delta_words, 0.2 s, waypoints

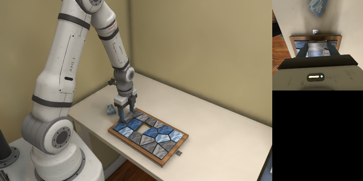R -61 676 777, 0 100 0, 59 0 81, 67. Camera 729, -1 57 82, 100 3 0

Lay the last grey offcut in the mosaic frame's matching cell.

R right 1 down 5 near 1 close 9
